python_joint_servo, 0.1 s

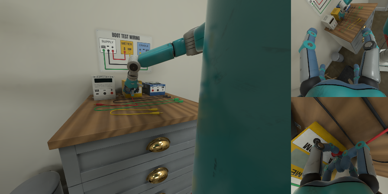R joints 73 87 -82 93 64 -58 -17, 545 -561 35, 45 -35 -82, 61 80 0, 5, tips 0 -10 110, 13 0 72, 0 8 110, 2 0 72. L joints 87 58 -15 106 -68 86 -65, 382 128 429, 26 -79 -55, -87 -45 23, 126, tips 0 73 123, 73 0 123, 0 -73 123, -73 0 123. Torso joints 407. Base. Head -58 13. Camera 125 -78 157, 52 -83 -23, -85 -53 0
right.servo_j([1.268, 1.516, -1.435, 1.632, 1.119, -1.021, -0.301])
right.gripper.move(0.005)
right.move_thumb(0.000, -0.010, 0.110)
right.move_index(0.013, 0.000, 0.072)
right.move_middle(0.000, 0.008, 0.110)
right.move_ring(0.002, 0.000, 0.072)
left.servo_j([1.513, 1.013, -0.260, 1.849, -1.195, 1.493, -1.131])
left.gripper.move(0.126)
left.move_thumb(0.000, 0.073, 0.123)
left.move_index(0.073, 0.000, 0.123)
left.move_middle(0.000, -0.073, 0.123)
left.move_ring(-0.073, 0.000, 0.123)
torso.move(0.407)
base.move(0.000, 0.000, 0.000)
head.move(-1.011, 0.230)

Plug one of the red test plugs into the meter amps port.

right.servo_j([1.269, 1.520, -1.431, 1.634, 1.112, -1.023, -0.296])
right.gripper.move(0.000)
right.move_thumb(0.000, 0.003, 0.100)
right.move_index(0.074, 0.000, 0.122)
right.move_middle(0.000, -0.011, 0.094)
right.move_ring(0.011, 0.000, 0.067)
left.servo_j([1.513, 1.012, -0.262, 1.848, -1.196, 1.493, -1.131])
head.move(-1.010, 0.230)
